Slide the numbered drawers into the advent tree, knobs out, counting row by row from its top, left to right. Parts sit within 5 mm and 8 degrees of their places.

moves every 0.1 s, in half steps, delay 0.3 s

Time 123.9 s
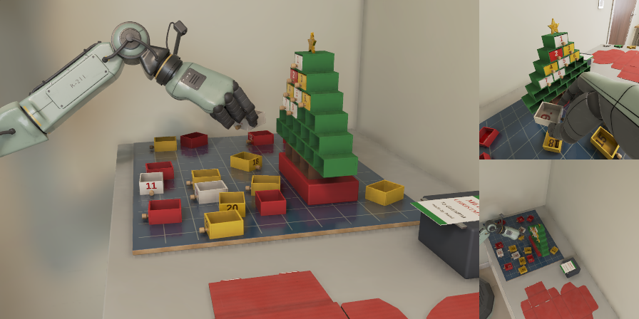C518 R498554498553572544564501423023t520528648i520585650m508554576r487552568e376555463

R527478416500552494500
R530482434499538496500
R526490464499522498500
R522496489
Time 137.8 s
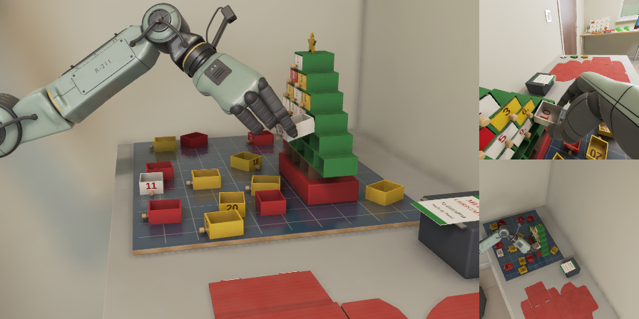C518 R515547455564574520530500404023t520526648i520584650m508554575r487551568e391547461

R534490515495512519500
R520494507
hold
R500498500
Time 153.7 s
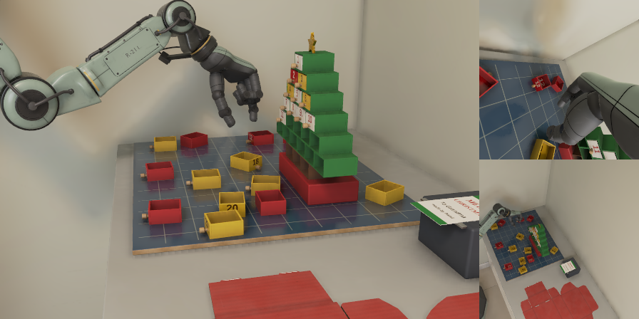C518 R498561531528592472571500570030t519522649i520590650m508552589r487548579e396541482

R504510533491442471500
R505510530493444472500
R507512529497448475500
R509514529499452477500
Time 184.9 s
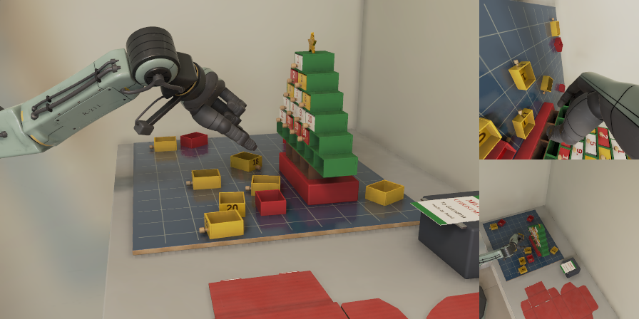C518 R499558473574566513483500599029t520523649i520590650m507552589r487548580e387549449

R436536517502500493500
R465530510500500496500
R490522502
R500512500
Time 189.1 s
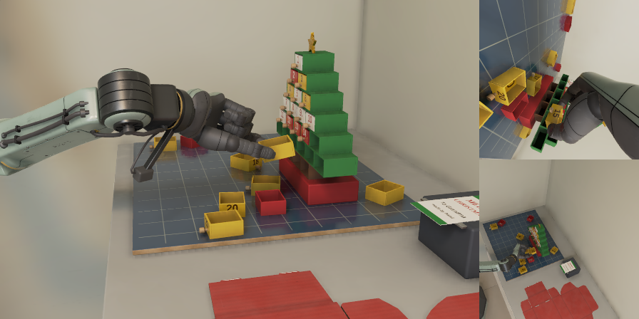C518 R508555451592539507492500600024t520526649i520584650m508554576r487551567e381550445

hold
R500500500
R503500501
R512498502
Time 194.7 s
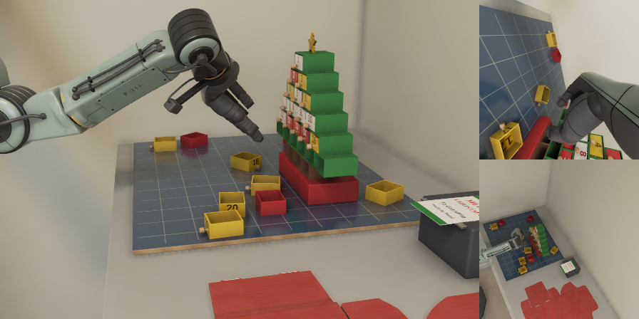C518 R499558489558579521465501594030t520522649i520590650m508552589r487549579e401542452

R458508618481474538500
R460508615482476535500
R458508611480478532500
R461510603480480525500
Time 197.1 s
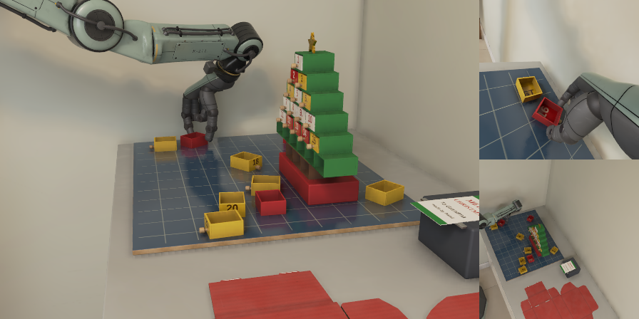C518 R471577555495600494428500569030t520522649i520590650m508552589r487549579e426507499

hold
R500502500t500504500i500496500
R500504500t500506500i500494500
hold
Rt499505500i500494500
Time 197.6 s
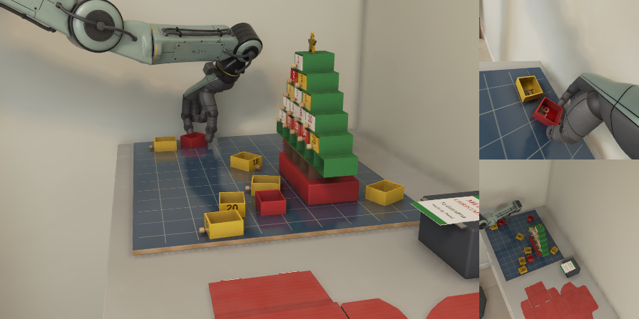C518 R471577555495600494428500569030t520522649i520590650m508552589r487549579e426507499

Rt500503499i501496499
Rt500507498i501492498m500500497r500500498
Rt501510498i501489498m500500496r500500496
R500496500i501490498
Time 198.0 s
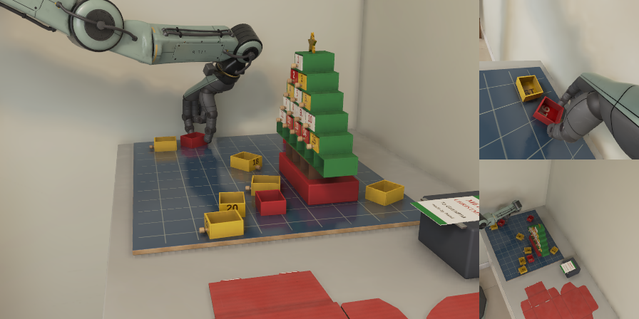C518 R471578555495600494428500569024t520526649i519586650m508552589r487549579e426507499

R502486499500504500500t501511498m500500496r500500497
R504480494500510500500m500500496r500500497
R509484484500526500500m500500496r500500497
R515492473500542500500m500500496r500500497
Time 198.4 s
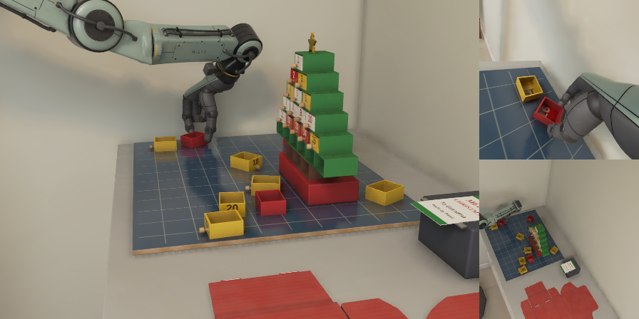C518 R471577555495600494428500570023t520527649i520585650m508552585r487549576e426507499

R521496466501552502500m500500496r500501497
R523498465501560502500
R521500466498564501500m500501497r500501497
R520502468500564500500
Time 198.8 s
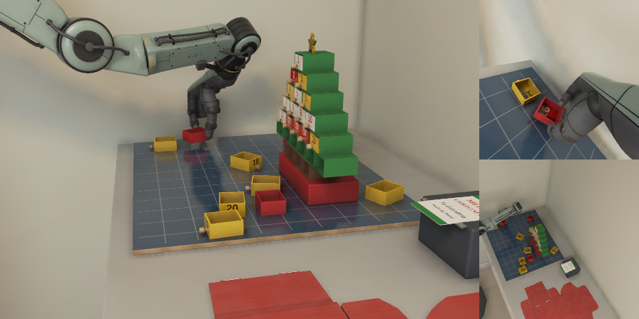C518 R473574552494600495443501582022t520527649i520585650m508552581r487549573e422516493

R521502470500566500500m500501498r500501498
R518502469500566500500
R518502469500564500500r499502499
R520504468500566500500
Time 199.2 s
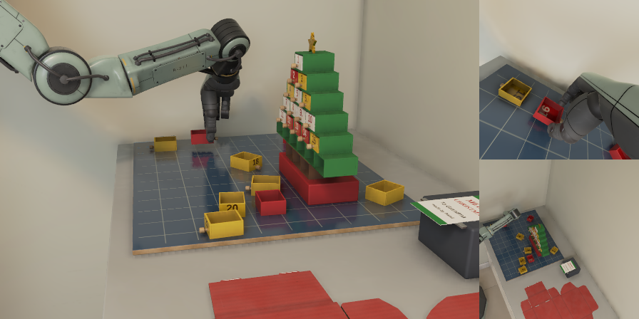C518 R478574544491600499494500600023t520527649i520585650m508553577r487550569e414529482

R521504466500566500500
R520506464500562500500
R518510469500550500500
R513514480498534501500
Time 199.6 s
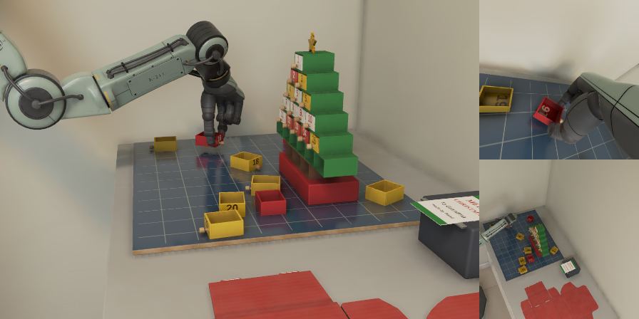C518 R482574538491600503538500593023t520527649i520585650m508554576r486552568e403539476

R507514491497518499500
R501512497499506498500
R500508500
hold
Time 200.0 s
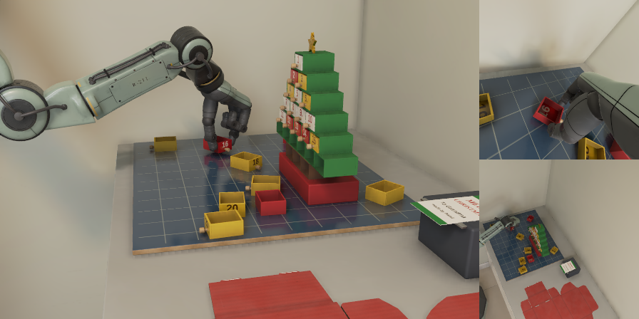C518 R487576531492599507571501570023t520527649i520585650m508554576r486552568e396543473

hold
hold
Rt501505499i501495499
Rt499500500i500499500
Rt500499500i500501500
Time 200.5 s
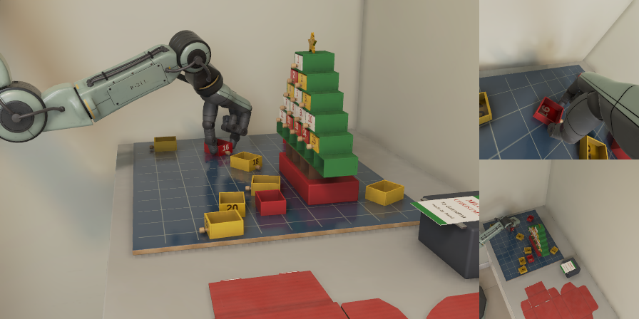C518 R487578531493600507572500569023t520527649i520585650m508554576r486552568e395544473

hold
Rt500499500i500501500
Ri500501500
Rt500496500i500504500
Ri500503500
Rt500498500m500499503r500499502
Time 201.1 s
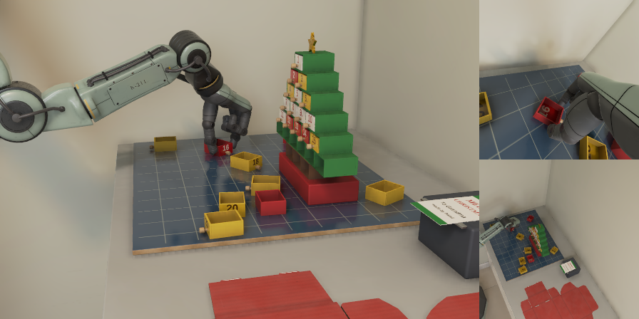C518 R487578531493600507572500570026t519525649i520587650m508554576r486552568e395544473

Rm500499507r501497507
R500498500504500505500m500498509r501497508
R503496497511500513500m500499508r501498508
R506498493524502523500m499500507r500499505
R508500493535502534500r500500504
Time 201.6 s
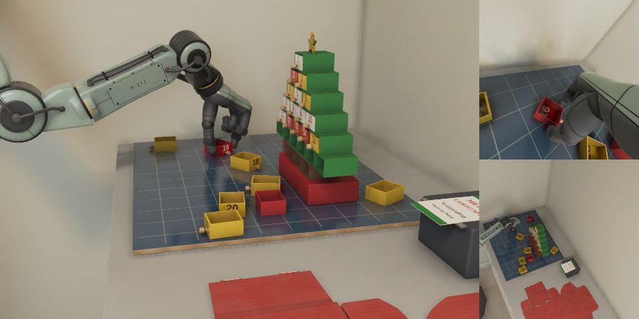C518 R487578531493600507572500570030t519522649i520590650m508553579r486551570e395544473

R507502491538500537500r500500502
R507504491540500536500m500501501
R506506493533502530500
R505504496523502521500
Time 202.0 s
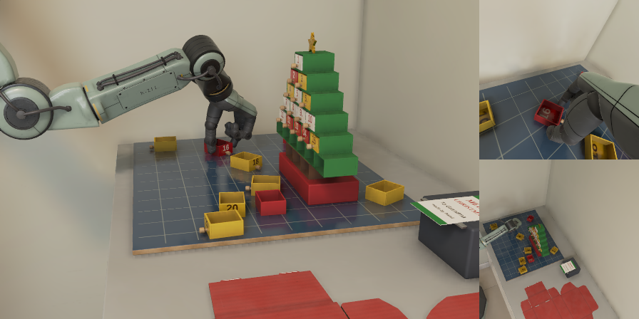C518 R487577531477594523572501569030t519522649i520590650m508552588r487548578e401541470

R501502497513502512500
hold
R500500500500500500500
hold
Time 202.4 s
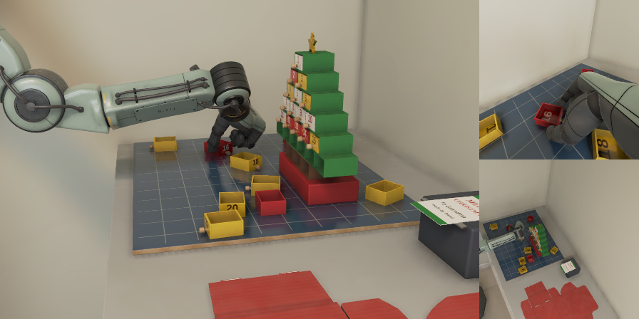C518 R487577531457578545572500569030t519522649i520590650m508552589r487549579e408537466

hold
R500502500t500504500i500496500
R498504501t500505500i500495500
Rt500505500i500495500
Rt500504500i500495500
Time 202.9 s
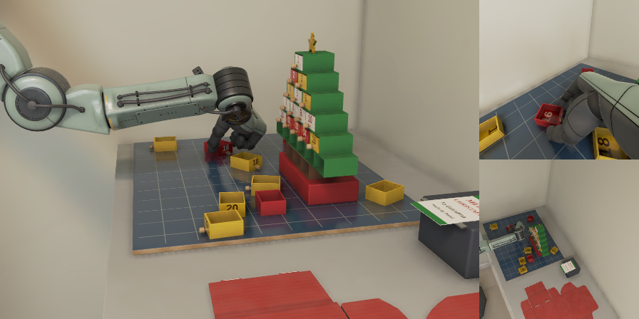C518 R488577530456577547573500569030t519522649i520590650m508552589r487549579e409537465

Rt500501500i500497500
Rt500505499i500494499m500500498r500500498
Rt501509498i501490498m500500496r500500496
R500496500t501510498
R500474500t501511498i502489498m500500496r500500496
R501454497500506500500m500500496r500500497
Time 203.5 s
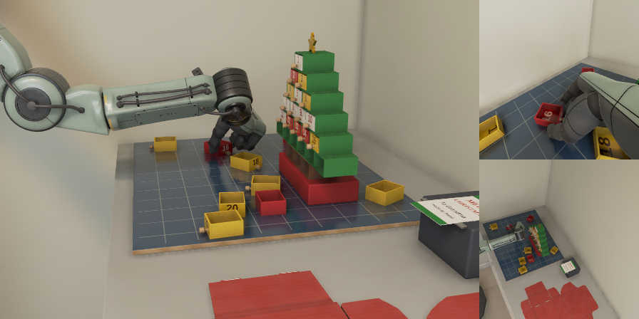C518 R487578530456577547573500569024t519526649i520586650m508553589r487549579e409537466

R502456488501526502500i501489498m500500496r500500497
R502468478504544505500m500500496r500501497
R501478470508556503500
R503484464507564502500m500500496r500501497
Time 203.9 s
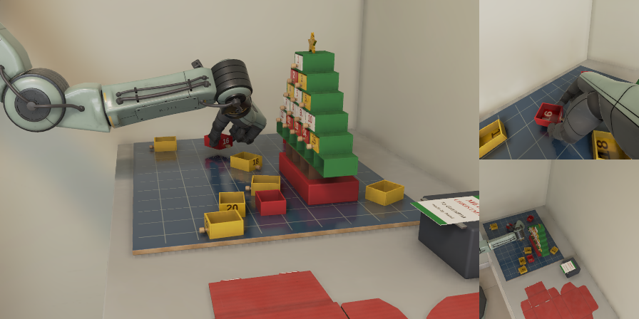C518 R488572530457577547574500567022t520527648i520585650m508553583r487549574e408537465

R503490464507568502500
R502492467507568502500m500501497r500501497
R501494470507564502500
R502496473506558500500
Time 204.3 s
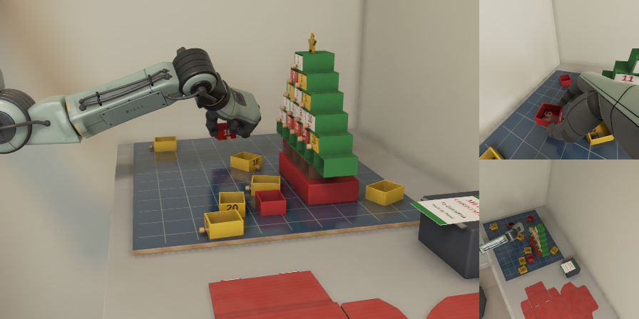C518 R489567525478574564595500532022t520527648i520585650m508553579r487550571e391547462

R501498476506554498500t500510498m500501499r499501499
R500498478506552498500
R501498480505550496500
R503498481503550497500
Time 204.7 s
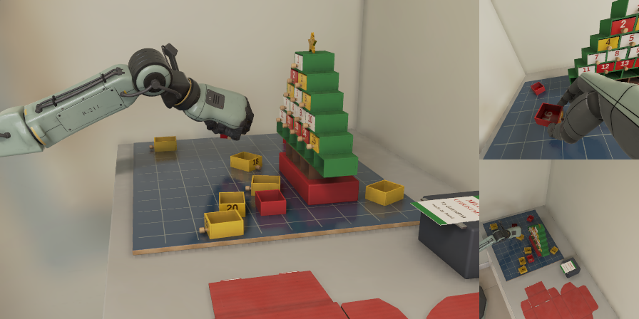C518 R491565518511570571599501484023t520527648i520585650m508554576r487551568e374553461

R503500481503550497500
R506498483503552497500
R507498480503554497500
R509498479502556495500
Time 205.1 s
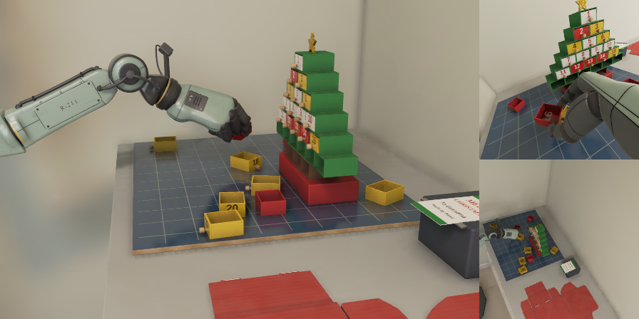C518 R492564513536567565588500452023t519527648i520585650m508554576r486552567e366554461

R513498480502556495500
R522496480502556495500
R525498488500542496500
R525498499499522498500
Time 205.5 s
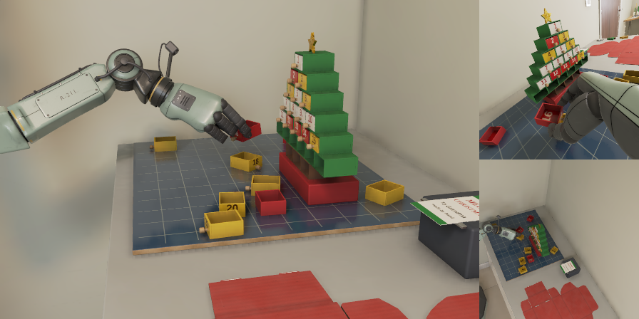C518 R495563507563563545557500418023t519527648i520585650m508554576r486552567e367554465

R518500502
R506500500
R500500500500502500500
hold
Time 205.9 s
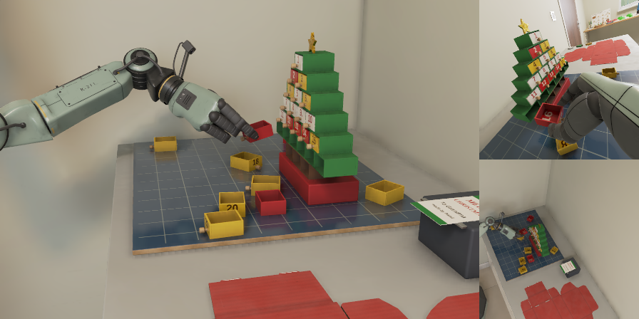C518 R501562504576560524530500405023t519527648i520585650m508554576r486552567e376551472

hold
hold
hold
R510498503499498503500
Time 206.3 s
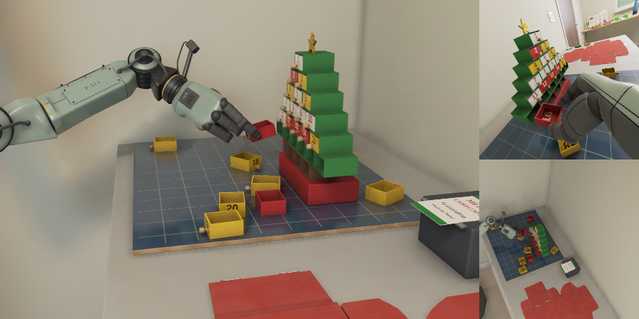C518 R502562504577560523529500404023t519527648i520585650m508554576r486552567e377551473

R519496505
R517498504
R510500503
R506506498501500502500
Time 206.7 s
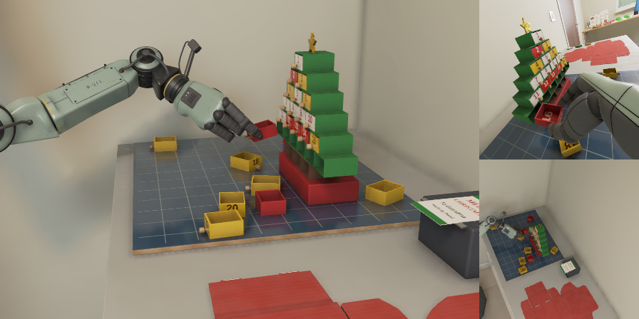C518 R503561504576561523529500404023t519527648i520585650m508554576r486552567e378550473

R504510494499500503500
R507504497498502505500
R512496502498504507500
R519488510497508514500
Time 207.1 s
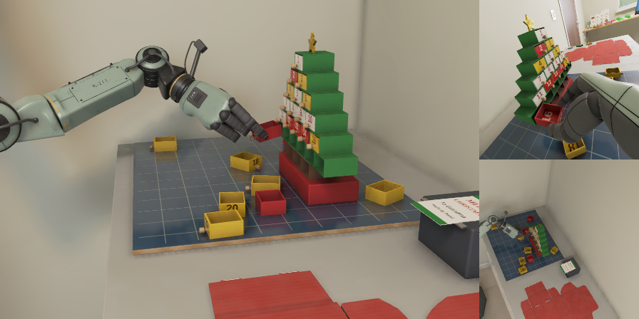C518 R505562504575562523529500404023t519527648i520585650m508554576r486552567e380549474

R527484515494512524500
R534484516494514524500
R536490514495512519500
R521494509
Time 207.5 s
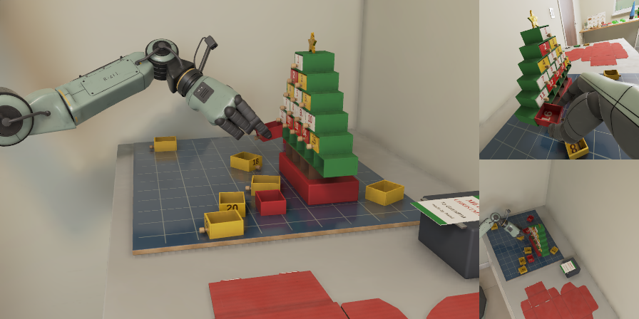C518 R508561505571568518525500403023t519527648i520585650m508554576r486552567e385547478

R505498502
R499500498500500500500
hold
Rt501508499i501492499
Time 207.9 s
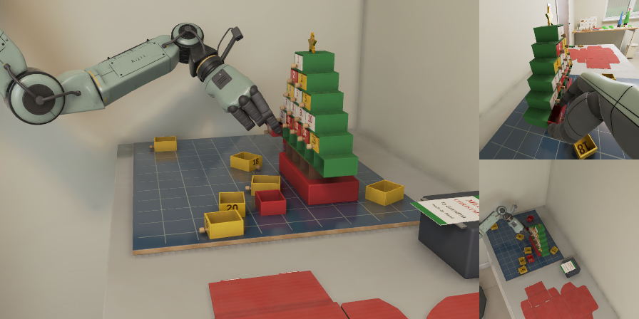C518 R514560507563576512518500402023t519527648i520585650m508554576r486552567e398539486

Rt500503500i500497500
Rt500499500i500501500
hold
Rt500499500
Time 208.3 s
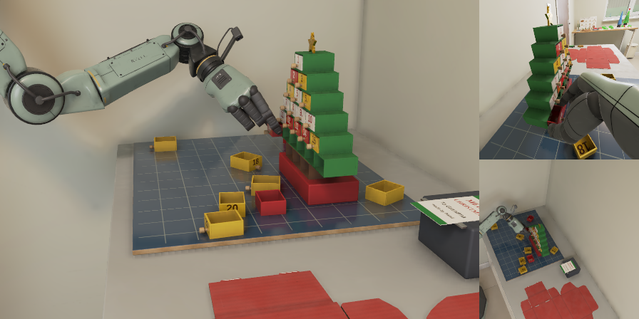C518 R514560507563576512518500402024t519527648i520585650m508554576r486552567e398539486

Rt500499500i500501500
Rt500497500i500503500
Rt500497500
Rm500500501r500499501
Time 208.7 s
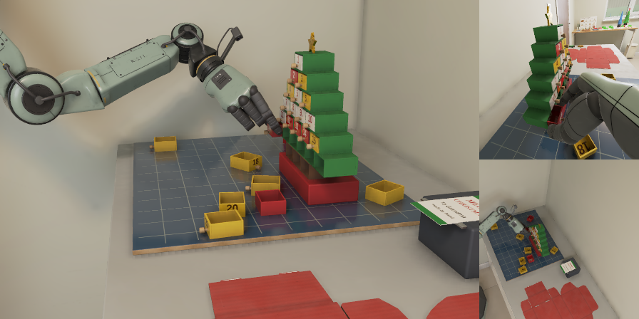C518 R514560507563576512518500402026t519525649i519587650m508554576r486552567e398539486

Rt501500500m500499506r500498506
R496498500t501500500m500498509
R481498497m500498509r501499506
R467502492m500500507r501499506
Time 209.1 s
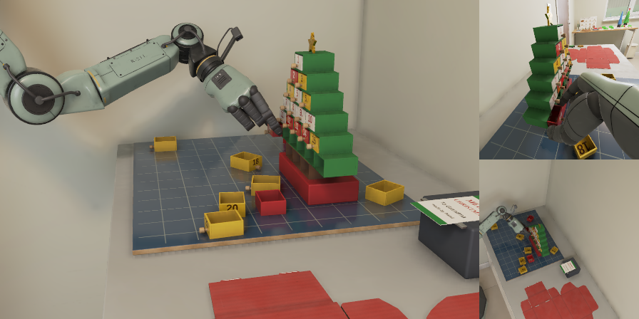C518 R514560507563576512518500402030t519522649i519589650m508554576r486551567e398539486

R464508480m500500503r501499506
R473512465m500500503
R492514458501500502500r500500502
R508510460m500500502
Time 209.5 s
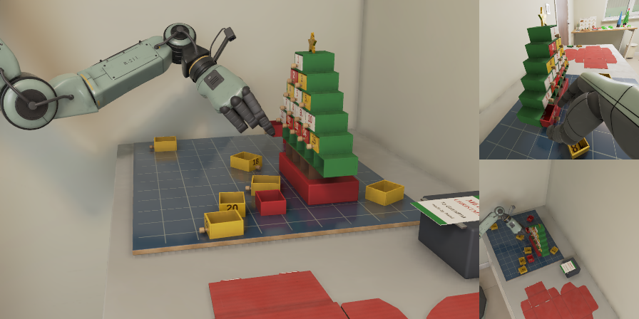C518 R509560506563576512518500402029t519523649i519590650m508552586r487549576e395541484

R520504479
R525500499
R521498505
R514498503m500500501
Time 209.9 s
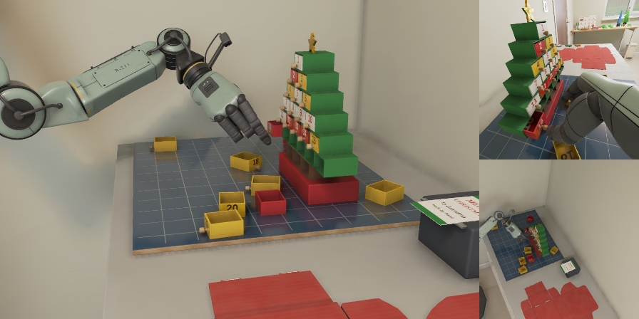C518 R508563497563577512518500402029t519523649i519590650m508552589r487549579e391544479

R511500500
R509498501
hold
R501500502
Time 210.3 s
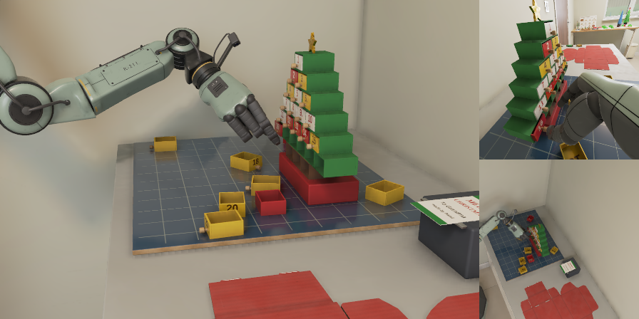C518 R512562498563577512518500402029t519523649i520590650m508552589r487549579e394542480

hold
hold
R483500496
R468500491
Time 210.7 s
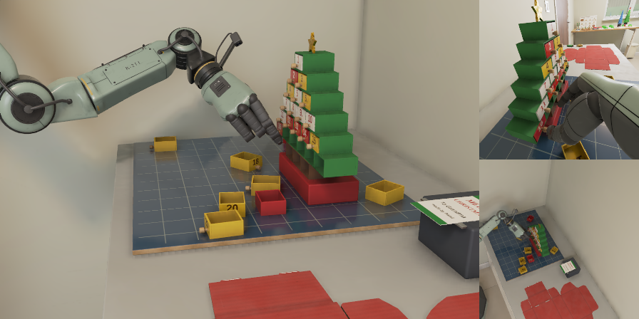C518 R513562498563577512518500402029t519523649i520590650m508552590r487549579e395542481

R466504475500506500500
R473510455499512503500
R480516433498520507500
R485522420499526509500
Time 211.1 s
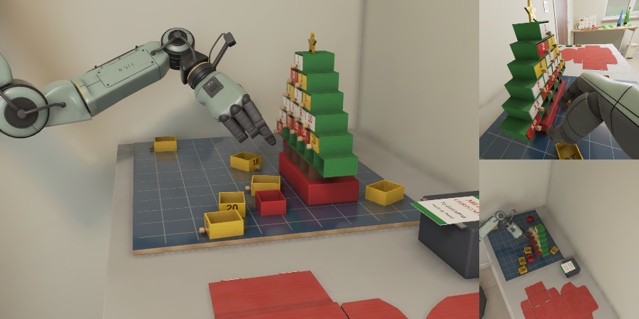C518 R510562497563577512518500402029t519523649i520590650m508552590r487549579e392544479

R491520422499526509500
R494518429498522507500
R495512450500514504500
R496508469499508503500
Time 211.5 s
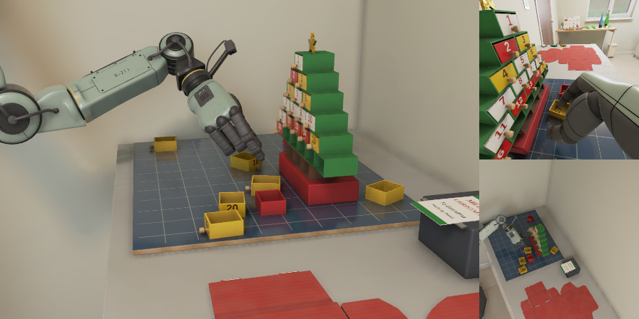C518 R504566481560580501502500400029t519523649i520590650m508552590r487549579e390545475

R499504486
hold
hold
hold
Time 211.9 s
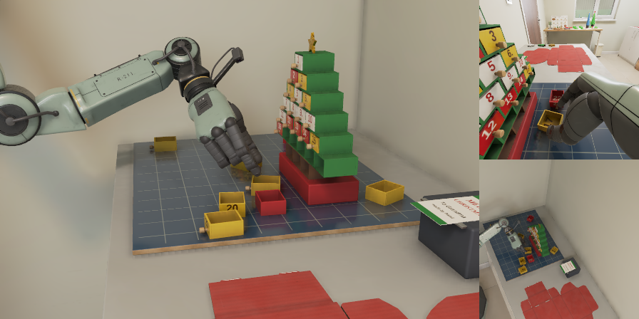C518 R503569471558582495492500400029t519523649i520590650m508552590r487549579e392545473

R500514500501500502500
R500530500
R500534500
R500528500
R498520501
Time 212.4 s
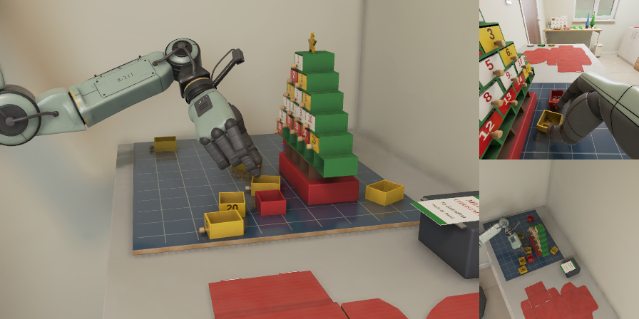C518 R503570471557582495492500400029t519523649i520590650m508552590r487549579e392545473

R498514501
hold
hold
hold
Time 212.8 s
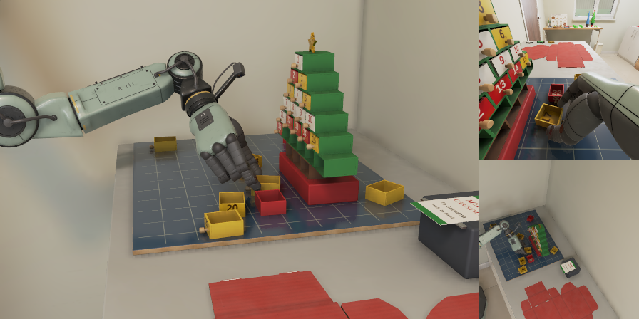C518 R503577471557582495492500400029t519523649i520590650m508552590r487549579e391546472

R499502498t500503500i500496500
Rt500505500i500494500
R500502500i500494500
Rt500504500i501494500
Rt500502500i500496499
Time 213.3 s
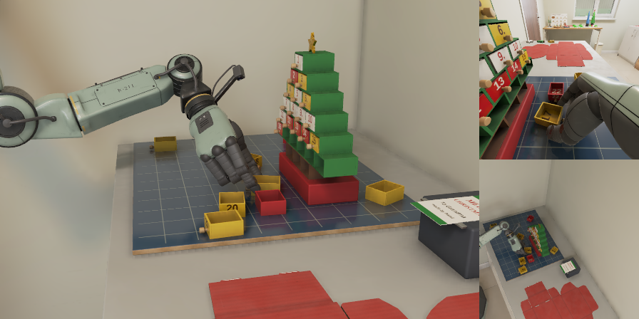C518 R503578471557582495492500400029t519523649i520589650m508552590r487549579e391546472

Rt500506499i501492498m500500497r500500498
Rt500510498i501489497m500499496r500500496
R500496500i501490498
R500480500t501511498i501490498m500500496r500500496
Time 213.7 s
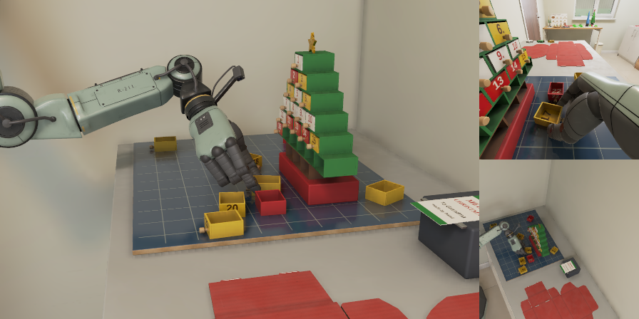C518 R503578471557582495492500400024t520526649i520585650m508552590r487549579e391546472

R501462502500498500500m500500496r500500497
R496454512500492496500m500500496r500500497
R492452523500484489500m500500496r500501497
R488462535500476485500
